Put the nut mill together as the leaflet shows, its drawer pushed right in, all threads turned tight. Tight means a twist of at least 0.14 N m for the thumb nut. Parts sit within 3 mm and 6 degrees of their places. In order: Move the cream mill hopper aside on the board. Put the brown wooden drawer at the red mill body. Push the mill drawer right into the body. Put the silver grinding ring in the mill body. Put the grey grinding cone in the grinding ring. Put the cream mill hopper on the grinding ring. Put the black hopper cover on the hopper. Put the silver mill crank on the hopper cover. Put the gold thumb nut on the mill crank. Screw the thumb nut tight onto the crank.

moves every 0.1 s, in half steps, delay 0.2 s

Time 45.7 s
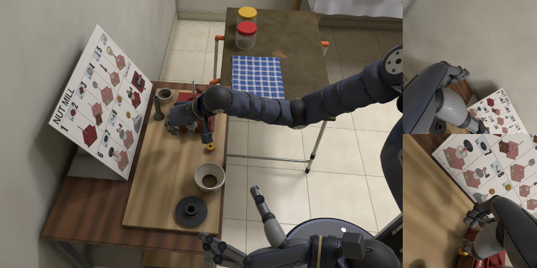C552 R483700408503597526401500512028t514525624i524568626m506568626r490540566l478539560e572693417 L509632308442509581576471558096t515512623i521394624m504394625r487393622l472396602e580691253

R500470498
R500486498
hold
R500500500
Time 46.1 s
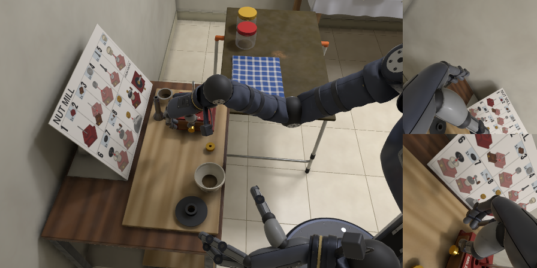C552 R483690407503597526401500512028t515525625i524568626m506568626r490540566l478539560e567689415 L509632308442509581576471558096t515512623i521394624m504394625r487393622l472396602e580692253

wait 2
Rt500496500i499506501m499497497
Rt500485502i497518502m499484486
Rt501476501i497528500m499478470
Rt501469498i493528497m500481460
Ri495517497m501492466
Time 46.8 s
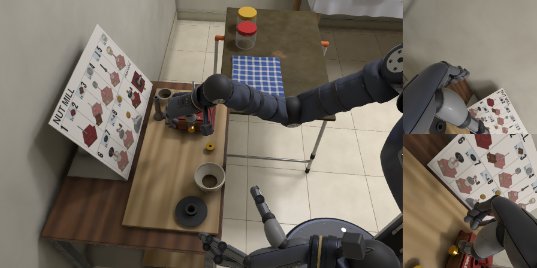C552 R483690407503597525401500512034t514520625i523576627m506562621r490540566l478539560e566689415 L509632308442509581576471558096t515512623i521394624m504394625r487393622l472396602e580692253

Rt500487497i495509498m501498484
Ri498504499m501499494
Rm500500497
R500498500t500508501i500496501
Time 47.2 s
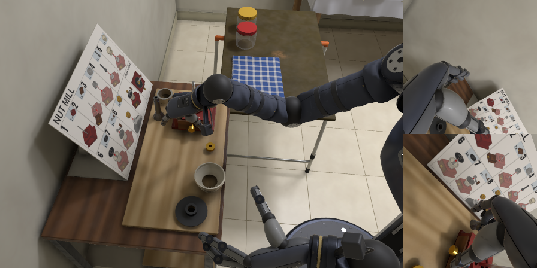C552 R483690407503597526401500512069t515490624i516604624m506543578r490540566l478539560e566689415 L509632308442509581576471558096t515512623i521394624m504394625r487393622l472396602e580692253

R500492502496502501500t500516501i500489501
R501482504490506501500t500515501i500487501
R500462512484510502500t500502500i500497500
R499442524476512505500t500507501i500490501m500500498r500500499l501500499
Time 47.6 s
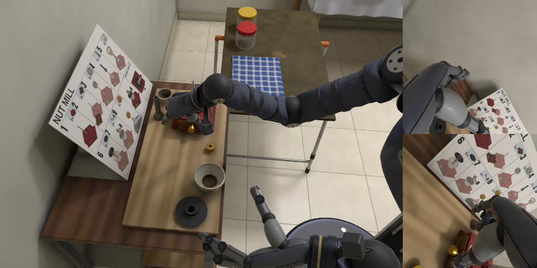C552 R483690407503597524401500512060t515497624i515600625m506543575r490540566l478539560e566689415 L509632308442509581576471558096t515512623i521394624m504394625r487393622l472396602e580692253

R497430543471516506500t500503500i500497500m500500499r500500499l501500500
R496426561469518506500t500510500i500491501m500500499r500500499l500500499
R496432575469518508500t500514499i500489500m500500497r500500497l500500497
R495444585469518510500t499500500i500498500m500500501r500500501l500500501
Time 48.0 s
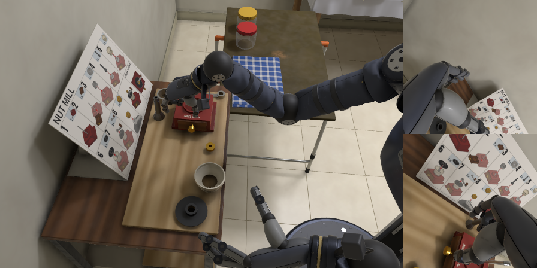C552 R482679412501600507402500522045t515506625i515588626m506543574r490540566l479539559e562685416 L509632308442509581576471558096t515512623i521394624m504394625r487393622l472396602e580692253

R496462593469518510500t500493500i500504499l500500501
R495480600469518512500t500491500r500500502
R493504600470518514500
R491524600470518514500
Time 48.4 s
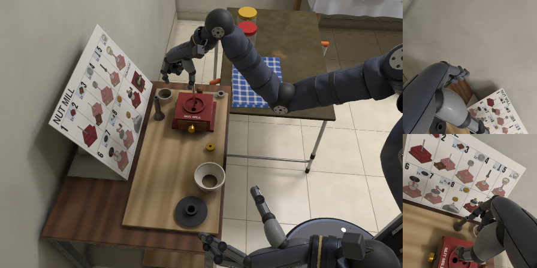C552 R481666429494598483406500535039t515510625i515585626m506543574r490540566l479539559e559678421 L509632308442509581576471558096t515512623i521394624m504394625r487393622l472396602e580692253

R490548596472518514500
R489564590474518515500
R490578576476518517500
R488588566476518517500
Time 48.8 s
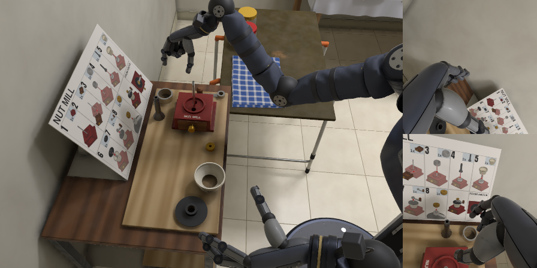C552 R479671450481591462412501547045t515506625i515588625m506543574r490540566l478539559e562679427 L509632308442509581576471558096t515512623i521394624m504394625r487393622l472396602e580692253

R485596552476518517500
R483600539478516517500
R480596521484512514500
R480582505491508509500
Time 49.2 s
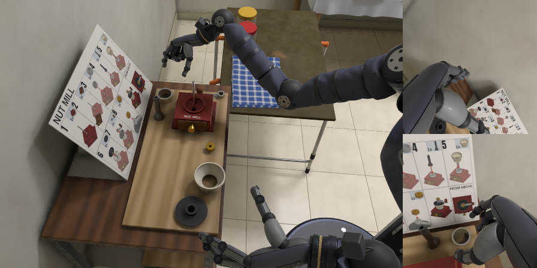C552 R475689465464578449419500558045t515506625i515588625m506543574r490540566l478539559e567684428 L509632308442509581576471558096t515512623i521394624m504394625r487393622l472396602e580691253

R483556494497506504500
R487532490
R493514491
hold
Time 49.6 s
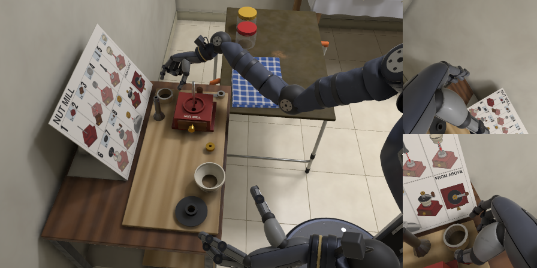C552 R471705467455570445423500563045t515506625i515588625m506543574r490540566l478539559e569687426 L509632308442509581576471558096t515512623i521394624m504394625r487393622l472396602e580691253

hold
R500500500
hold
R495506495
R489512489
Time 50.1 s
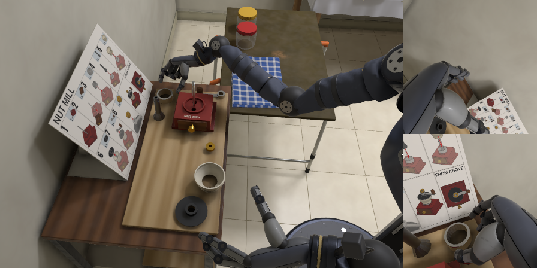C552 R470707466455570446423500564045t515506625i515588625m506543574r490540566l478539559e569687425 L509632308442509581576471558096t515512623i521394624m504394625r487393622l472396602e580691253

R484518484
R484524482t500503500i500495500
R486522484t500511500i500488500
R490516487t500511500
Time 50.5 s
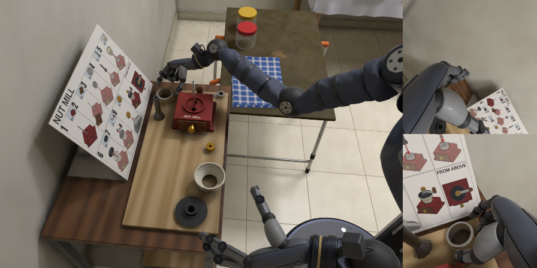C552 R468710464455571446423500564045t515506625i515588625m506543574r490540566l478539559e568687424 L509632308442509581576471558096t515512623i521394624m504394625r487393622l472396602e580692253

R495506493t500503500i500495500
R499502496500498500500t500501500
R500502498t500505499i500493499m500500498r500500498l501500499
Rt501509499i501489499m500500497r500500497l501500497
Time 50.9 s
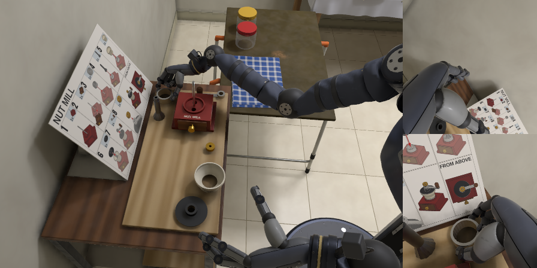C552 R465713462454570446423500564036t515511625i515580625m506543574r490540566l478539559e568687423 L509632308442509581576471558096t515512623i521394624m504394625r487393622l472396602e580691253

Rt500509499i501490499m500500497r500500497
Rt500511499i501489499m500500497r500500497l501500497
Rm500500497r500500497
Rm500500497r500500497l501501498
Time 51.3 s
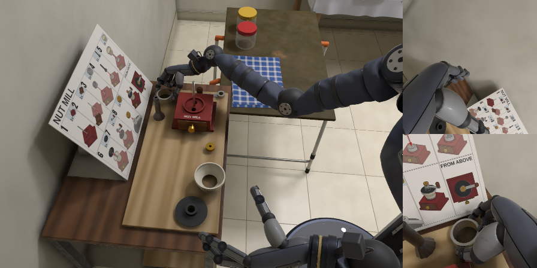C552 R465713462455570445422500563035t515511624i515579625m506543572r490540563l479539557e568687423 L509632308442509581576471558096t515512623i521394624m504394625r487393622l472396602e580692253

R500498500m500500497r500500497l500500498
R500482500
R500462500i501488499m500500497r500501497l500500498
R500440500
